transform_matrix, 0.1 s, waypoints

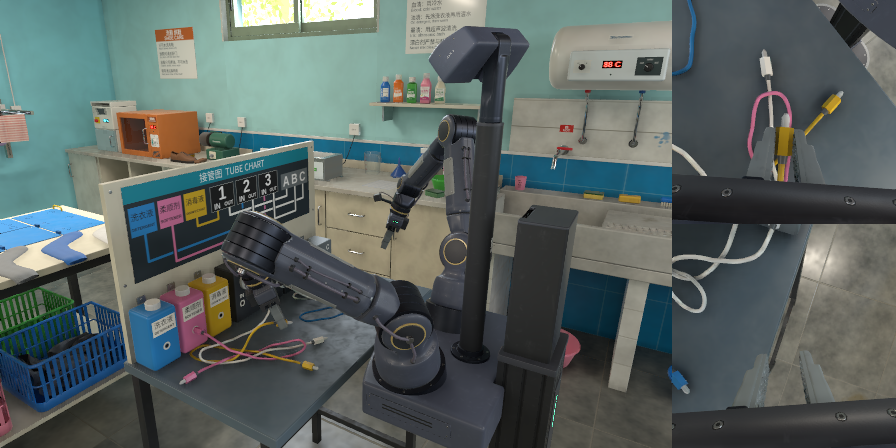R 418 -427 115, 33 14 -93, 39 -92 0, 30. L 397 174 100, -25 -28 -93, -74 67 0, 17. Base. Camera -293 976 691, 52 -80 -31, -84 -54 -1
right matrix: 0.859 0.393 0.328 0.418 0.369 -0.920 0.136 -0.427 0.355 0.004 -0.935 0.115; gripper: 0.030
left matrix: -0.623 -0.741 -0.250 0.397 -0.687 0.671 -0.279 0.174 0.374 -0.002 -0.927 0.100; gripper: 0.017
base: 0.000 0.000 0.000

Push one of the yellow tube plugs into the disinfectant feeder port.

right matrix: 0.859 0.395 0.326 0.419 0.371 -0.919 0.137 -0.427 0.353 0.003 -0.935 0.116
left matrix: -0.485 -0.852 -0.197 0.409 -0.786 0.524 -0.329 0.176 0.384 -0.005 -0.923 0.104; gripper: 0.008
base: 0.000 0.000 0.001
